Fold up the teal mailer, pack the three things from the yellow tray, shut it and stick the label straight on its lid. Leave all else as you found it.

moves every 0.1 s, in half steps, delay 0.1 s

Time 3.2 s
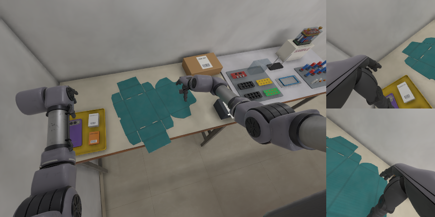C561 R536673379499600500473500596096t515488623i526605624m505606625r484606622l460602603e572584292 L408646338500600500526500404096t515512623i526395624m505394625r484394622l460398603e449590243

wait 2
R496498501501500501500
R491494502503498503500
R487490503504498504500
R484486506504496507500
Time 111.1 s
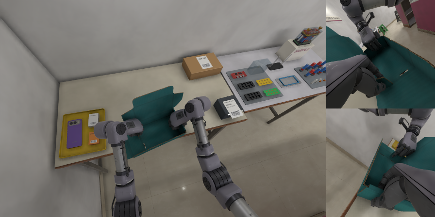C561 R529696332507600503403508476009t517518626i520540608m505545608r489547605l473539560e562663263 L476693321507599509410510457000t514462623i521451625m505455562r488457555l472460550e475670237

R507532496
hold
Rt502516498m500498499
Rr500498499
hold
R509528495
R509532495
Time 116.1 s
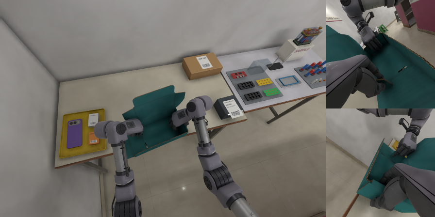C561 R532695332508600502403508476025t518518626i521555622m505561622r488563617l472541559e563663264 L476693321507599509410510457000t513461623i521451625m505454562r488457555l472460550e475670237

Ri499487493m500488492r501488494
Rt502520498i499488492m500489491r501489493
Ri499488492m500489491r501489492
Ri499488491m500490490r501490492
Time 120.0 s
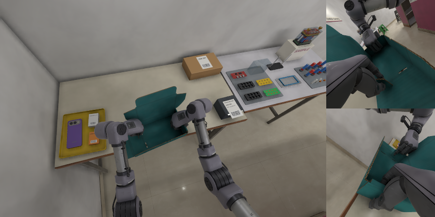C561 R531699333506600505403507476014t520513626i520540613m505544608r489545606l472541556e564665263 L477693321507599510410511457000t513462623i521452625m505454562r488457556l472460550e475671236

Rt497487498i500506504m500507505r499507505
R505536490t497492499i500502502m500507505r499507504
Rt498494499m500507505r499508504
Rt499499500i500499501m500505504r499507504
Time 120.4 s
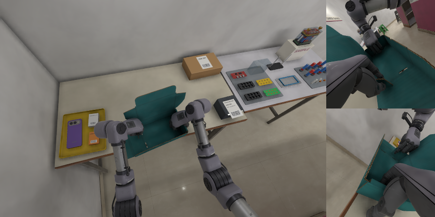C561 R531700334507600505403508478039t518495624i520545617m505553615r488555612l472542554e563665262 L476693321507599509410510457000t514462623i521452625m505454562r488457556l472460550e475670237

hold
hold
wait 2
R506526489
R505516488
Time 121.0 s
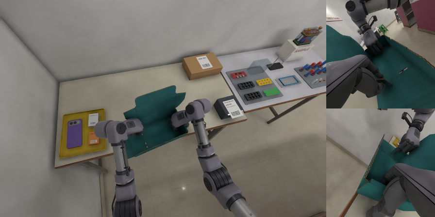C561 R531700334507600505403508478040t518495624i520543617m505556618r488560616l472542554e563665262 L476693321507599509410510457000t514462623i521452625m505454562r488457556l472460550e475670237

R505508488i500504503m500503503r500502501
R505502488493502501500i500504503
R505494490i500504502r500501501
R503488492i500503502m500502502
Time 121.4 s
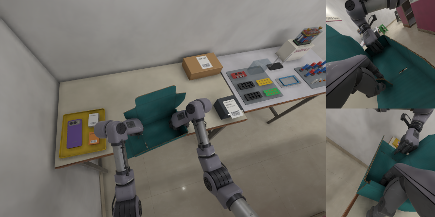C561 R532699332507600503403508478043t517495624i521548621m505559621r488562617l472542557e563665263 L476693321507599509410510457000t514462623i521452625m505454562r488457556l472460550e475670237

R505482493i500502502
R506480495497502503500
Ri500500501
R506498498i500500501
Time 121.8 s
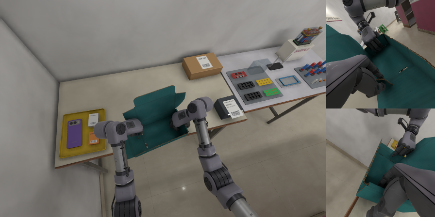C561 R532695331507600501403507479046t517495624i521552624m505560622r488562617l472542558e564665263 L476693321507599509410511457000t514461623i521451625m505454562r488457556l472460550e475670237

Ri500500501
Ri500502501
R501500499500500500500i500504501 L501502499500500500500
Ri500504501
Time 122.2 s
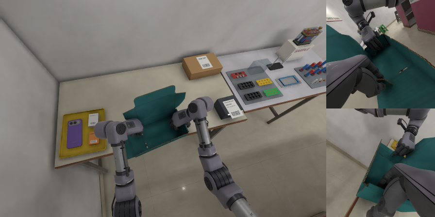C561 R532695331507600501403507479047t517495624i521554625m505560622r488562617l472542558e564664263 L476693321507599509410511457000t514461623i521451625m505454562r488457556l472460550e475670237

R500502497
Ri500498499 L499506499
Ri499495498
Ri499493498
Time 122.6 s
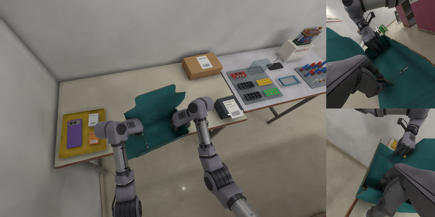C561 R532695331506600501403507479048t517495624i521557626m505560622r488562617l472542557e564664263 L477692321507599509410511457000t514461623i521451625m505455563r488457556l472460550e475670237

R503496497i499491497 L497510500497500500500
R506488498500500503500i499492497 L497518500496498498500
R510486499498500513500 L497520500496498498500t509476489i499518491
R515486502496502520500i500499500
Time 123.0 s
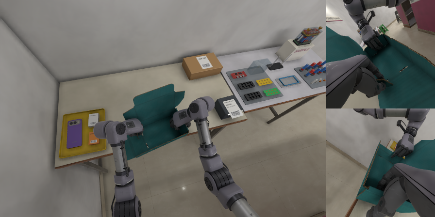C561 R532693331504600501402504479045t517495624i521550623m505560622r488562617l472542557e564665263 L476693321508599509411511456000t514461623i521451625m505455562r488457556l472460550e475670237

R513490502496502517500i500504502
R506498500i501508503
hold
Ri500504501
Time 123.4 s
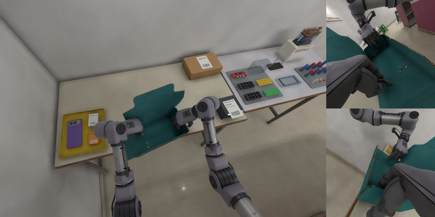C561 R534691331495600499402495480048t517495624i521557626m505560622r488562617l472542557e570666264 L476693321507599509411511456000t514461623i521451625m505455562r488457556l472460550e475670237

Ri500503500
Rt502513500i501504500m500498501r500505500
Rt503523501i500504500m500495501r500504499
Rt503521501i500501499r500505499
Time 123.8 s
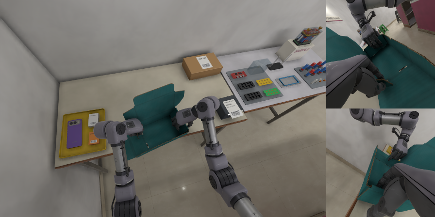C561 R534691331495600499402495479043t518503624i522561627m505560623r488565617l472542557e570666264 L476693321507599509411510456000t514461623i521451625m505455562r488457556l472460550e475670237

Rt502516501i500498499m500496501r500501500
Rt502514500m500499501
Rt502517499m500503502r500499500
R499500499t502519498m500506502r500499500
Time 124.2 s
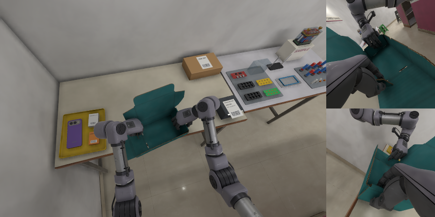C561 R534691331495600499402495480025t521519626i522560626m505558625r487567617l472542557e570666264 L476693321507599509411510456000t514461623i521451625m505455562r488457556l472460550e475670237

Rt502519497m500507501
Rt502520496m500505499
Rt502520495m500502499
Rt502520494i500498499m500497499
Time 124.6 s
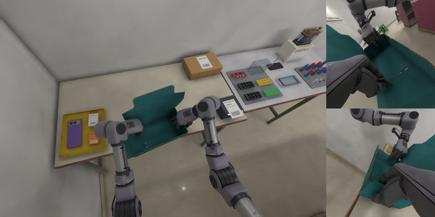C561 R534691332495600499402495479020t522528626i522561626m505566626r487566617l472542557e570666264 L476693321507599509411511456000t514461623i521451625m505455561r488457556l472460550e475670237

hold
hold
Rt499499500i500499500m500496499
R496502501500500497500t499497499m500494499
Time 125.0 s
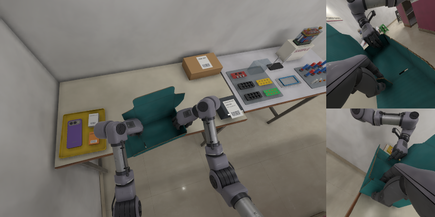C561 R535691332495600499402495479015t523532625i522560625m505563626r487566617l472542557e570666264 L476693321507599509411511456000t514461623i521451625m505455561r488457556l472460550e475670237

R498504504501498492500t499496499i500498500m500494499 L500512497
R505506506502496487500i500499500m500494499
R508506506502496487500t500502500m500494498
R507508502502496490500t500503500i500501500m500495498
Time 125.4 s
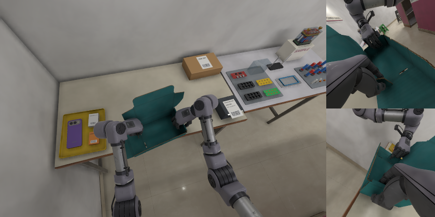C561 R535692333502600501403502477017t523527624i521559625m505560626r487566617l472542557e568664265 L476693321507599509411510456000t514461623i521451625m505455562r488457556l472460550e475670237

R506510500502498493500t500503501m500497498
R506508500m500499498
Rm500500498
Rm500500498
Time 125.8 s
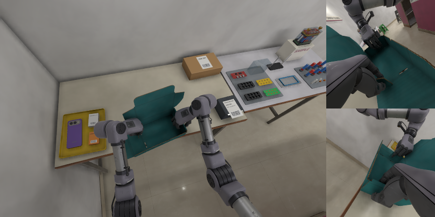C561 R535693334505600502403506476015t523530625i522560625m505561625r487566617l472542557e566663265 L476693321507599509411510456000t514461623i521451625m505454562r488457556l472460550e475670237

R501502499500500500500 L501502499500500500500
Rm500497499
Rm500495500
R501500499
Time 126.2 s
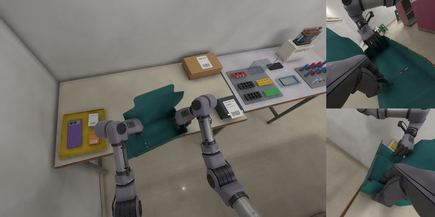C561 R535693334505600503403506475016t523530625i522560625m505562625r487566617l472542557e566663265 L476693321507599510411510457000t515461623i521450625m505455562r488457556l472460550e475670237

Rm500495500
Rt500500499m500496500
R503502497499500499500m500497500 L500508497499500499500
R504504499497502497500m500499500 L500512497496500498500
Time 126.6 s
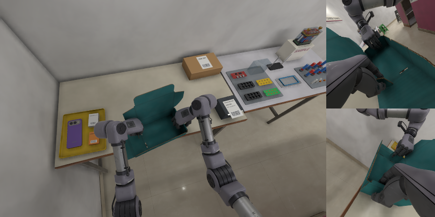C561 R535693334505600502403506476015t523530625i522560625m505559626r487566617l472542557e566663265 L476693321507599509411510457000t515461623i521450625m505455562r488457556l472460550e475670237

R504506499m500500499 L499514496495500497500
Rm500502499
Rm500504499
hold
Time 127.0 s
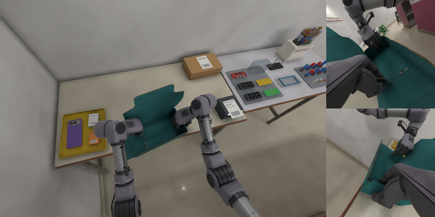C561 R535693334506600502403507476016t523530624i522560625m505562625r487566617l472542557e566663265 L476693321508599508411511457000t515461623i521450625m505454562r488457556l472460550e474670237

R501502499500500500500m500500499 L501502499500500500500
Ri500499500m500497499
Ri500498500m500495500
hold
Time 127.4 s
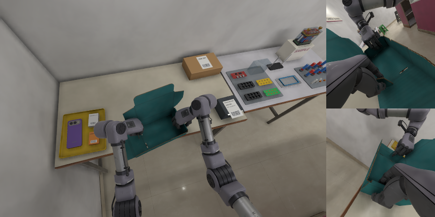C561 R536693334506600502403507476017t523530624i522560626m505563625r487566617l472542557e566663265 L476692321508599509410511457000t515461623i521450625m505455562r488457556l472460550e475670237

Rt500501501i500498499m500495501 Lt507477490
Ri500500499m500495500
Ri500501500
R503504497t500502501m500497498 L500510497497500500500
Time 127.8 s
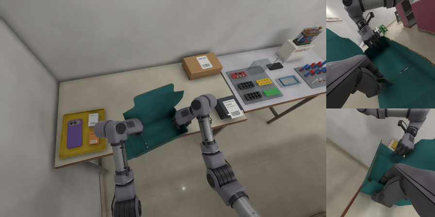C561 R535693334506600502403507476014t523530625i521558625m505559626r487566617l472542557e566663266 L476692321508599509410511457000t515461623i521450625m505455562r488457556l472460550e475670237

R504506496499500499500t500502500m500500498 L500514497
Rt500501499m500503499 L500514497497498500500
Rt500499499m500504499
L500514497
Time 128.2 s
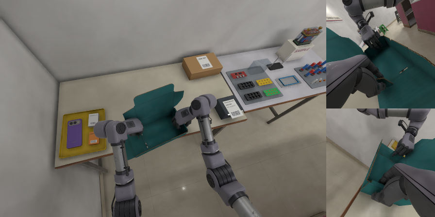C561 R536693334507600502403507476015t522531625i522560625m505562625r487566617l472542557e566663265 L476693321507599508411510456000t514461623i521450625m505455562r488457556l472460550e475670237

Rm500497500
Rt500501500m500495501
Rt500501500i500499500m500493501 Lt507474488i498522489
R503504497m500492500 Lt509466481i498530482
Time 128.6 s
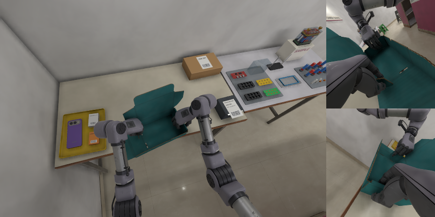C561 R536693334507600502403507476016t522530625i522560625m505562626r487566617l472542557e566663265 L476693321507599508411510456000t514461623i521450625m505455562r488457556l472460550e475670237

R503502497m500493499 L502514496t509465481i498531481
R503500497m500495497 Lt509465480
Rt500501499m500501498 L502514496497500497500
Rm500507499
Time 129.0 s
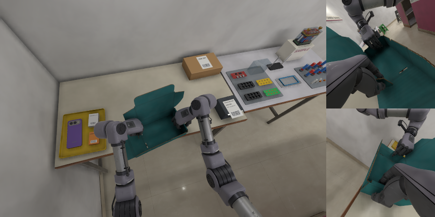C561 R536693333507600502403507476013t522530625i522559625m505558626r487566617l472542557e566663265 L476693321507599508411510456000t513460623i521451625m505455562r488457556l472460550e475670237

Rm500507499
Rm500506499
Rt501510500i500501500m500499500r501493502
Rt503526491m500486494r501491499
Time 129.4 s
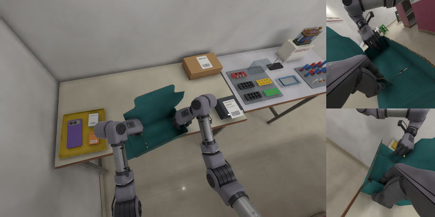C561 R536693333507600502403507476017t522531624i522560626m505566625r487566617l472542557e566663265 L476693321508599509411511456000t513460623i521451625m505454562r488457556l472460550e475670237

Rt504533483i499487495m500486494r501490498
Rt504531484i499486495m500487493r501488495
Rt503529485i499486494m500487493r501487494
R499502499i499486493 L500512497
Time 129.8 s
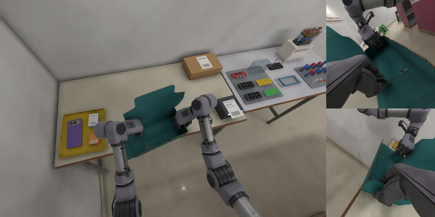C561 R536693333507600502403507475006t524536624i521555624m505558622r488561618l472542557e566663265 L477693321508599509411511456000t513460623i521451625m505454562r488457556l472460550e475670237

Ri499487494
Rr501490495
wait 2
R500506500t502525488i499491496m500491495r501492496 Lt510467482i498529483
R500512500t502520492 Lt510470485i498525486
R500518497 Lt509473487i498523488
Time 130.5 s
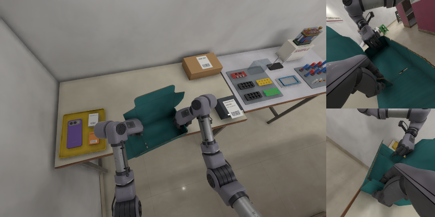C561 R536693334506600503404507475006t524535624i521554623m505557622r488560617l472542556e566663265 L477693321508599509411511456000t513460623i521451625m505454562r488457556l472460550e475670237

R500522497m500492496 Lt509475488i498521489
R500528497 Lt509476489i499520490
R502532496496504498500m500492496 Lt509477490i499519491
Li499518491
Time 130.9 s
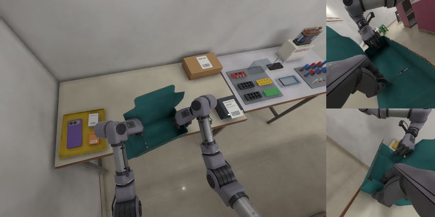C561 R536693334506600504404507475006t524534624i521554623m505557621r488559617l472542556e566663265 L477693321508599509411511456000t514461623i521451625m505454562r488457556l472460550e475670237

Lt508478490
hold
Li499517492
R503532497 Lt508479491
R503536497
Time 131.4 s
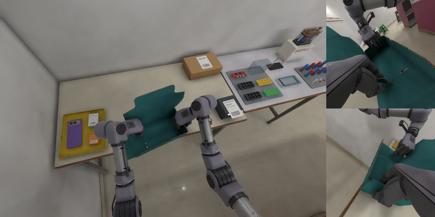C561 R536694334506600504403507475006t524534624i521554623m505557621r488559617l472542555e566664265 L477693321508599509411511456000t514461623i521450625m505454562r488457556l472460550e475670236

R503538497
R503540497
hold
hold
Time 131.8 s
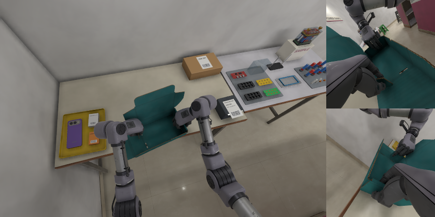C561 R536694334506600505404507474006t524534624i521553623m505556621r488559616l472542555e566664264 L477693321508599509411511456000t514461623i521450625m505454562r488457556l472460550e475670236

Rt501516495
Ri500494497
R504542496m500494497l500500502
R504544496
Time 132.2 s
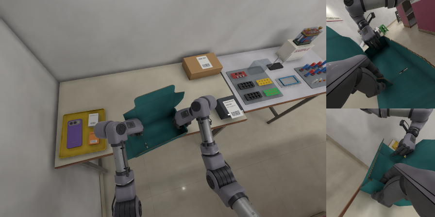C561 R535694334506600506404507475007t524533624i521553622m505556621r488558616l472542554e566664264 L477693321508599509411511456000t514461623i521450625m505454562r488457556l472460550e475670237

hold
hold
hold
hold
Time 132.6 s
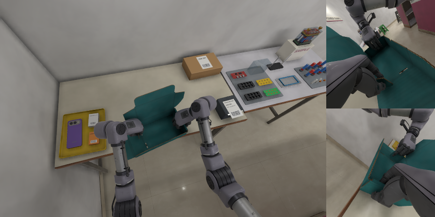C561 R535695334505600507404507475007t524532624i521552622m505555620r488558616l472542554e566665264 L477693321508599509411511456000t514461623i521450625m505454562r488457556l472460550e475670236

hold
hold
hold
hold
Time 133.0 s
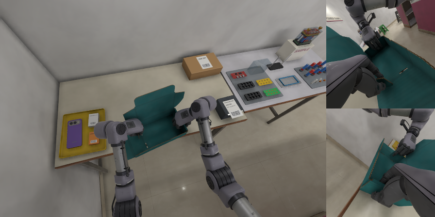C561 R535695334505600507404507475007t524532624i521552622m505555620r488558616l472542554e566665264 L477693321508599509411511456000t514461623i521450625m505454562r488457556l472460550e475670236

hold
hold
R506530495 Lt508477490i499519491
R506520495 Lt508475488i498521489
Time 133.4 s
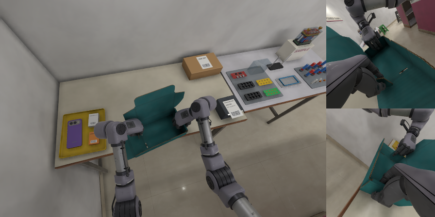C561 R535695334505600507404507475007t524532624i521552622m505555620r488558616l472542554e566665264 L477693321508599509411511456000t514461623i521450625m505454562r488457556l472460550e475670236

R506508495 Lt508474488i498522489
R505500493490506498500l500500502 L500512497497500500500
R501500486493510498500m500494497l500500501 L504510499499502501500
R500502479493512498500i499494497 L507508502501502501500
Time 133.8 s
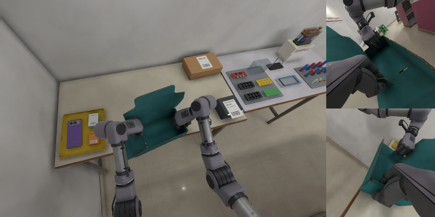C561 R535694333506600504403507477007t523532624i521553622m505556621r488558616l472542555e566664265 L477693321507599509410510457000t514461623i521451625m505454562r488457556l472460550e475670237

R496502474496514498500 L510504502504502502500
R493502474497514500500 L511502501505504503500
R492502475497512500500
R492502475497512500500 L503502500
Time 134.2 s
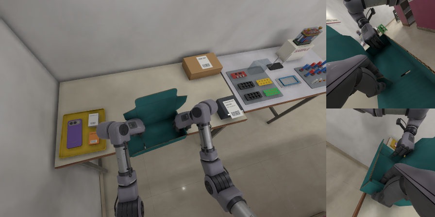C561 R535694328507600502401507485007t523532625i521552622m505555621r488558616l472542555e565669260 L478693321505599512409510459000t515461623i521450626m505455563r488457556l472460550e477671236

R490504477497514500500
R490504477497514500500
R494504484
hold
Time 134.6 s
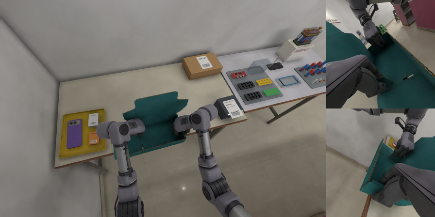C561 R533694323507600501400507493007t523531625i521552622m505555621r488558616l472542555e563673255 L478693321505599512409510459000t515461623i521450626m505455563r488457556l472460550e477671236

hold
hold
Rt499487500i501506501m500508502r499506500
Ri500505501
Rt498486500i500505500m500508502r499506500
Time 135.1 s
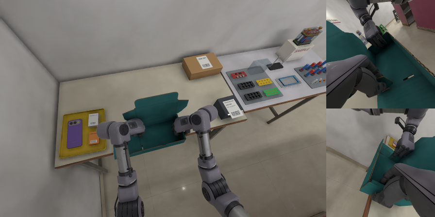C561 R533694323507600501400507494015t523527625i521554622m505558622r488560616l472542555e563674254 L478693321505599512409510459000t515461623i521450626m505455563r488457556l472460550e477671236

R500500500t498489499i500505501r500502501l500500499
Rt499498500i500503502m500499501r500497501 Lt506475488i498523488
Rt500503500i500499501m500496501r500495501
Rt501505500i500498500r500495501
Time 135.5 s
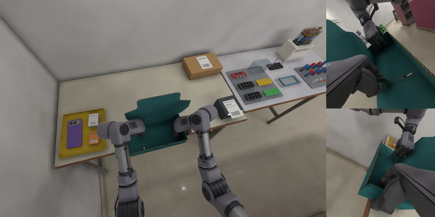C561 R533694323507600500400507494031t521516624i522560624m505563623r488562617l472542555e563674254 L479693321505599512409510459000t515461623i521450625m505455563r488457556l472460550e477671236

Ri500500501m500498501r500496501
Rt501504500i500501501r500498501
Rt501506500i500501501m500500501r500500502
Rt501507500r500501502
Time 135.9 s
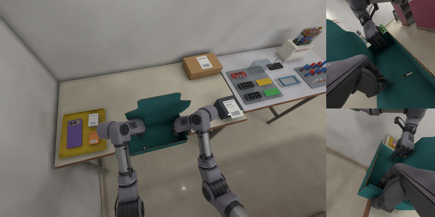C561 R533694323507600500400507494025t522519625i522559625m505560625r488558618l472542555e563674254 L478693321505599512409510459000t514461623i521450625m505455563r488457556l472460550e477671236

Rr500502502
Rt500502500
Rt499499500
R497498500t495504500i501507501m500490490r501489491l501497503 Lt505479491i498518491
